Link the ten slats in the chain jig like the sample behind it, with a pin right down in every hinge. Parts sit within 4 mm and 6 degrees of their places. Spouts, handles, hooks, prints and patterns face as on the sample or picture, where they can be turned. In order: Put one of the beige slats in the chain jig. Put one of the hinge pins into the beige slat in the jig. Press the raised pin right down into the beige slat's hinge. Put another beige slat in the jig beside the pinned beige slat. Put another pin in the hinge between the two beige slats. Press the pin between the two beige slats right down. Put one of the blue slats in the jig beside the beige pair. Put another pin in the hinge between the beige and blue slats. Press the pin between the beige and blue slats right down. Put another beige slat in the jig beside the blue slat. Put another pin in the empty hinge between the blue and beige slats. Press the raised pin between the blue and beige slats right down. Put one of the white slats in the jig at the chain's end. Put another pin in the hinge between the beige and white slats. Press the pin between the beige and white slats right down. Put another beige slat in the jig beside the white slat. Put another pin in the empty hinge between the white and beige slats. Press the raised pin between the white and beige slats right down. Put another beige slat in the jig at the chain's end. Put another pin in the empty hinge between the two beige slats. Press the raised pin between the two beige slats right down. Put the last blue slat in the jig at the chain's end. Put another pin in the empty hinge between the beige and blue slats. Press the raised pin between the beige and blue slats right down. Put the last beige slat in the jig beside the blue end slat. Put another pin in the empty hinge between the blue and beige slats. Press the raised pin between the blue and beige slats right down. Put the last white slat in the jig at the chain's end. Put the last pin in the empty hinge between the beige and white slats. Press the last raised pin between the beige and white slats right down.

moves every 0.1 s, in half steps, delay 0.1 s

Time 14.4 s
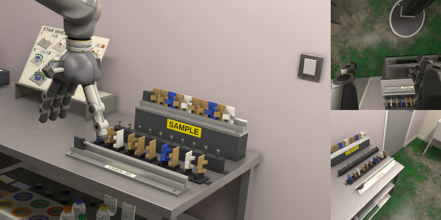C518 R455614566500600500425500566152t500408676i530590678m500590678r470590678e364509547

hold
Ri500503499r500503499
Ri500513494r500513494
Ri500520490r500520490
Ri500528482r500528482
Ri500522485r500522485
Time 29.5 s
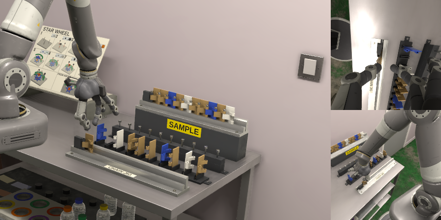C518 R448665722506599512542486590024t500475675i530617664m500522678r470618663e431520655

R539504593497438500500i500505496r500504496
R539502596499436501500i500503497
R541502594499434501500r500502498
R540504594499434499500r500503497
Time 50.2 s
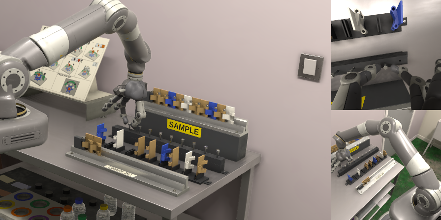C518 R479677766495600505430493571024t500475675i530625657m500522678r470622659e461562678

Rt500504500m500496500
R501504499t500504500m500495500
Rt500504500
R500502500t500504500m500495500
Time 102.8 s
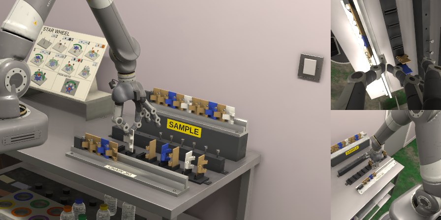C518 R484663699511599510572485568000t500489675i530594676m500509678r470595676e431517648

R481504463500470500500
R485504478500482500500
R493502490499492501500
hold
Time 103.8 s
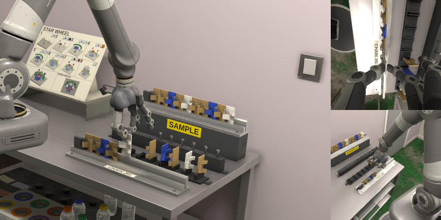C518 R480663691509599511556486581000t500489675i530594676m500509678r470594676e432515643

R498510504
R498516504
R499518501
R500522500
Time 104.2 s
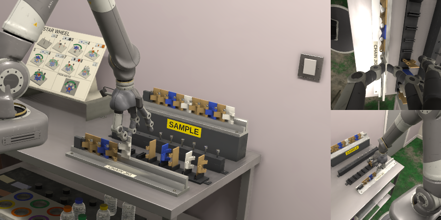C518 R480667692508599512556486581000t500489675i530594676m500509678r470594676e434517645

R500522500
R500522500
R499522499
R500520500
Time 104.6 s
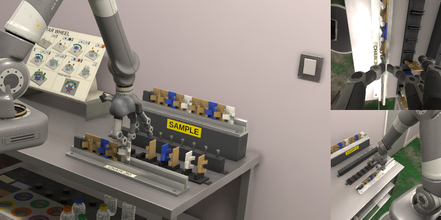C518 R480672692508599512556486581000t500489675i530594676m500509678r470594676e438519647

R500518500
R500514500
R497510500
R496506501
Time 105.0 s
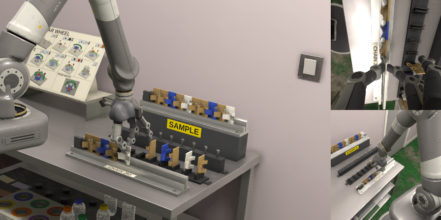C518 R480675692508599512556486581000t500489675i530594676m500509678r470594676e439521649

R493502504
R491500505
R490500507
R490500507
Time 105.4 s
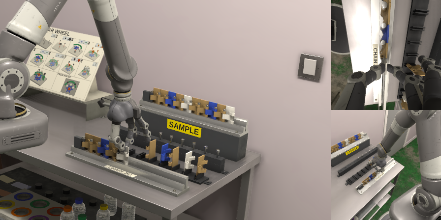C518 R478675693508599512556485581000t500489675i530594676m500509678r470594676e439521650

R490500507
R494500506
R496498504
hold
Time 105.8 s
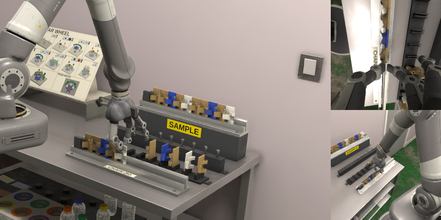C518 R477675695508599512556485581000t500489675i530594676m500509678r470594676e438521651

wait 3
R500500500
hold
hold
R500502500t500511495m500480491
Rt500501500m500499500
R500500500t500498500m500501500
R500496500t500497500m500502500
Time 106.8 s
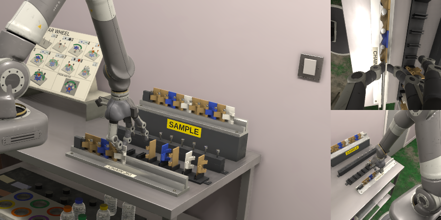C518 R476675695508599512556485581000t500488676i530594676m500510679r470594676e438521651

R500484500t500496500m500503499
R500472500500498500500t500492500i500509496m500508499r500509496
R504458504500494500500t500488500i500519490m500512499r500519490
R511452514500488500500t500491500i500520489m500509500r500520489
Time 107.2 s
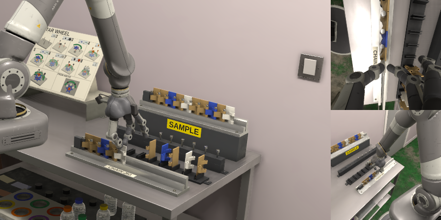C518 R476671695508599512556486582010t500482676i530599675m500516678r470599674e434518648

R525466534499474501500i500516489r500516489
R537488556499458501500i500512490r500512491
R549500572496444501500i500509492r500509492
R555502580496438501500i500507494r500507494
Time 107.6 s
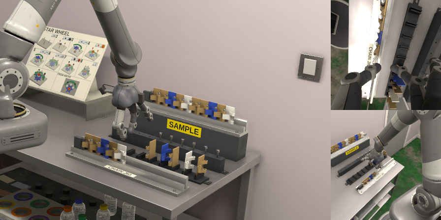C518 R483665704504599513534487593024t500475676i530619662m500522678r470620661e440521648

R556502585497436500500i500504497
R556504585499436499500
R558504583499434499500r500505496
R558502583499434499500
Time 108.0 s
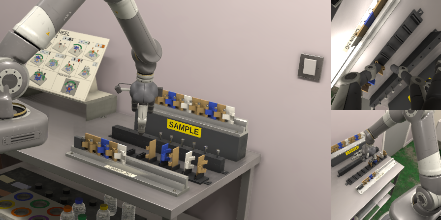C518 R495666722498599510485490598024t500475676i530625657m500522678r470621660e454534655

R555502583499436499500r500503497
R552504580499440499500
R544514566500450497500
R532528547500464497500
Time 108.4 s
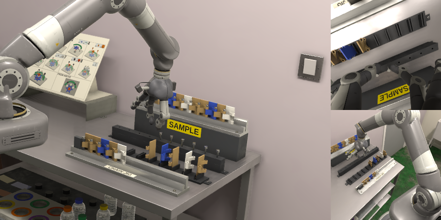C518 R507666740494600506441491581024t500475676i530624657m500522678r470625657e464551665

R518542527500480497500
R508548511500492497500
R503536500501498499500
R501518499
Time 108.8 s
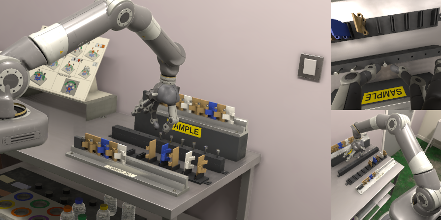C518 R510676745494600504431493572024t500475676i530624657m500522678r470625657e467559669

R500508500501500499500
hold
R500500500
hold
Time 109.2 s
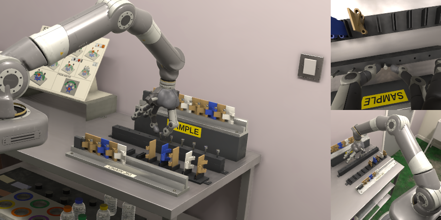C518 R510677745495600505431493572024t500475676i530624657m500522678r470625657e467560669

hold
hold
Rt500504500m500496500
R500502500
Rt500504500m500496500
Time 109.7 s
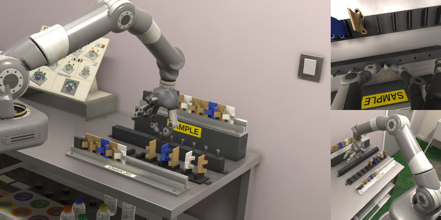C518 R510677745495600505431492572020t500477676i530624657m500520678r470625657e467560669

R500502500t500504500m500496500
R500502500t500504500m500496500
Rt500504500m500496500
Rt500504500m500496500
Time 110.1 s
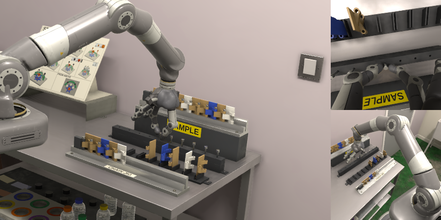C518 R510678745495600505431493572011t500481676i530624657m500516678r470625657e467560669

R500498500t500504500m500496500
R499492499t500501500m500498499
R499482499t500504498i500497503m500493497r500496503
R500462500t500507496i500493506m500487494r500493506
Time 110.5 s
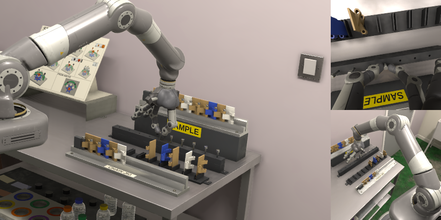C518 R510676745495600505431493572009t500483676i530624657m500514678r470624657e467559669

R499442496t500509496i500493506m500486494r500493506
R488428484i500492506r500492506
R474430467500502500500i500492506r500492506
R456452445500506500500i500492506r500492506
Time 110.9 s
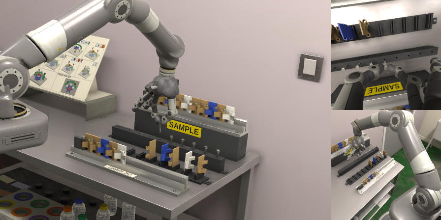C518 R507662741495600506431493572007t500484675i530615665m500513677r470615665e463548664

R441478427499506501500i500492505r500492505
R434492414499506501500i500492505r500492505
R431496411499506501500i500492505r500492505
R428498411499506501500i500492505r500492505
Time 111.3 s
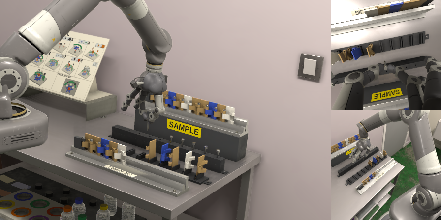C518 R493659724496600506435493575007t500484675i530605671m500513677r470605671e454532651

R430498412497508500500r500492504
R431498414497508500500
R434498417499506501500
R445504428499504501500r500496501
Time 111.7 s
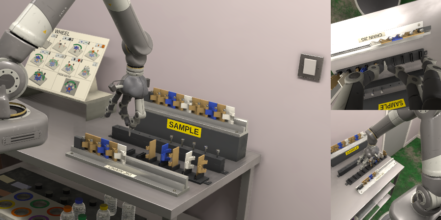C518 R478659704497600506439494579007t500484675i530600675m500513677r470597675e443520641

R457510444
R472510465
R486506483
R496502493
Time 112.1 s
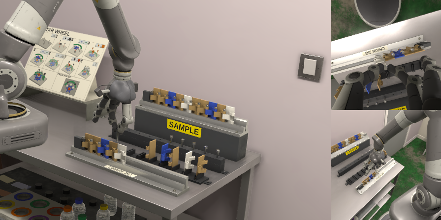C518 R471660696497600506439494579007t500484675i530600675m500513677r470594676e439517638

hold
R500500500
hold
hold
R500506500501500501500
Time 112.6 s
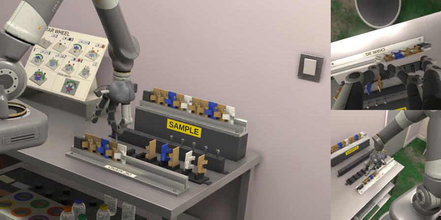C518 R471661695496600505439494579007t500484675i530600675m500513677r470594676e439517638

R503512500503500503500
R503520500
R500524500
R499520501
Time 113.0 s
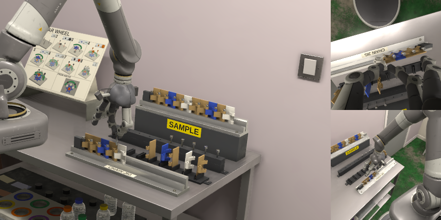C518 R472665696495600506439492579007t500484675i530600675m500513677r470594676e442519638

R500514500
R500512500
R500510500
R500508500
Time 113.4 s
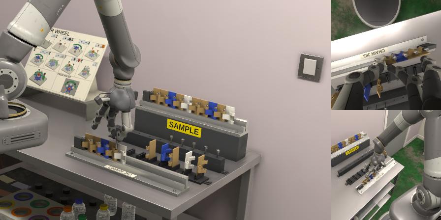C518 R472667696495600506439492579007t500484675i530600675m500513677r470594676e444520640

R499506499
hold
hold
hold
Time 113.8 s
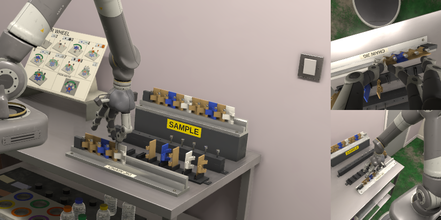C518 R471668696495600506439492579006t500484675i530600675m500513677r470594676e444520640

Rt500504499m500493498
R501504499t500501500m500499500
Rt500498500m500501500
R500500500501500501500t500497500m500503500
R501488499503500503500
R503478497506500503500t500498500i500502499m500502500r500502499
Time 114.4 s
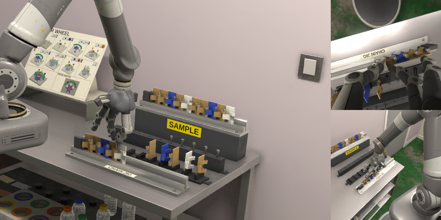C518 R471668696494600507439491579011t500481675i530600675m500516678r470594676e444520639

R504476490508500506500t500499500i500503498r500504498
R509480483508500509500t500499500i500511493m500502500r500513494
R512490480508500509500t500499500i500514491r500519490
R510500482510500507500i500515490r500517490
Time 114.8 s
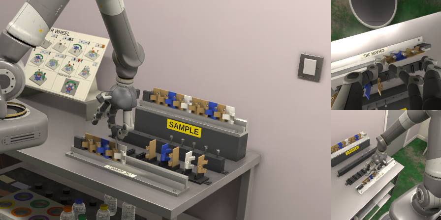C518 R473663693490599513440484578015t500480675i530606671m500518678r470602672e445519631

R506506489t500499500i500514490m500501500r500517488
R503508494i500510492r500512491
R501512499501500501500i500507494r500509493
R499516499
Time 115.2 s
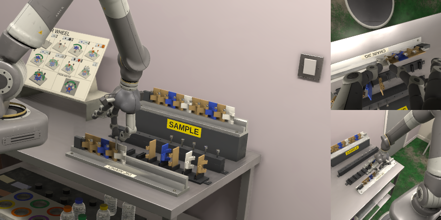C518 R474665691487598516440480578016t500479675i530622660m500519678r470622659e448520629

R499522496t500499501i500502498
R497528497m500501501
R497532497m500502502
R497536497
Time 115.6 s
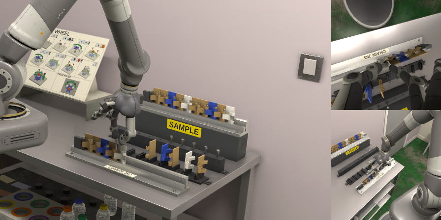C518 R474668691487598517441478577016t500478676i530624657m500518676r470624658e451522629

R497536497m500503503
R499536499
R499536499m500503504
R497534500
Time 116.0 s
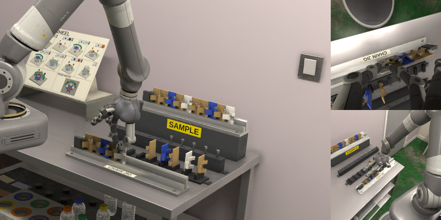C518 R474673691487598518441478577017t500478676i530624657m500519677r470624658e455525630

R497528500
R499526499m500504504
hold
R499526499
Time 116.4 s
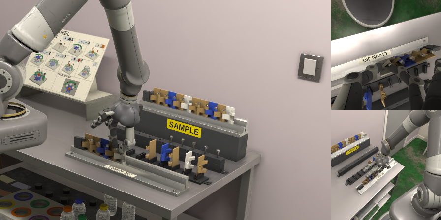C518 R474675691487597518441477577017t500478676i530624657m500519676r470624658e456526630

Rm500504505
Rm500504505
R499524499m500505505
R499512499
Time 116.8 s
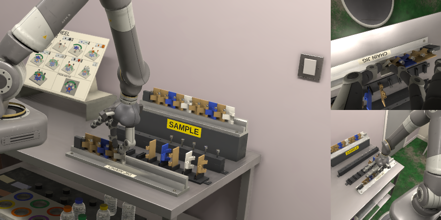C518 R474675691486597519441477577018t500478676i530624657m500519677r470624658e456526630

R497494500493502498500
R497470503496504498500m500504504
R500446506496510498500
R508454506497530500500m500497498
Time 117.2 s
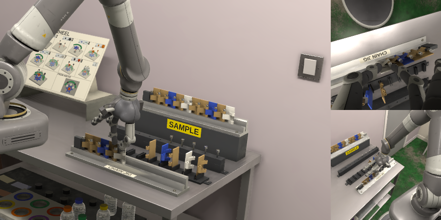C518 R474668691488598517444479580023t500478676i530624657m500524682r470624658e450522629

R518478513499550499500m500496497
R525494520499568499500m500496497
R528498523497580500500
R528500523499586501500
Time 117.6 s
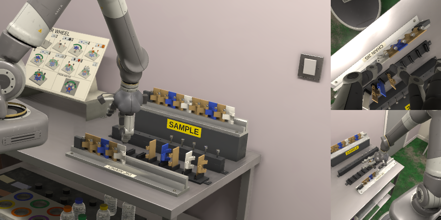C518 R479665695497598519488480597018t500478676i530624657m500519679r470624657e443519635

R529500525499586499500
R529500525499584499500
R526498525499582499500
R528500523499582499500
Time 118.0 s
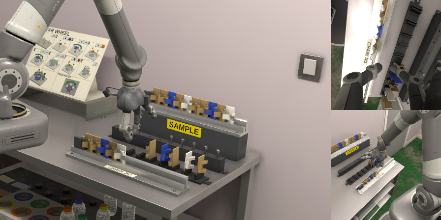C518 R486665700509598516550481585018t500478676i530624657m500519679r470624657e437519647

R529500525499582499500
R529500525499584501500
R531500526499586501500
R531500526497586500500
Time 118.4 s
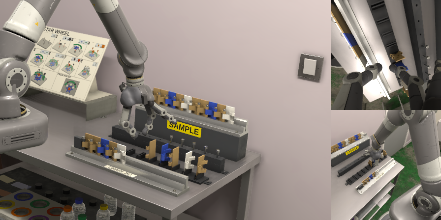C518 R492665705515599507591483537018t500478676i530624657m500519679r470624657e430522661

R531502526499586499500
R531502526500586500500
R532502525500584500500
R529506522500574500500
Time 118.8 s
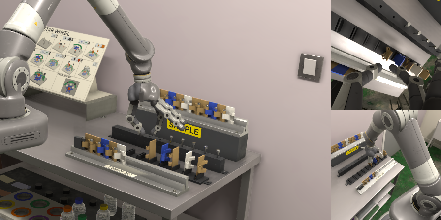C518 R499665711516599496595484473018t500478676i530624657m500519679r470624657e426530676

R521514519500560500500
R514530512500540500500
R508546506500520500500
R506542500
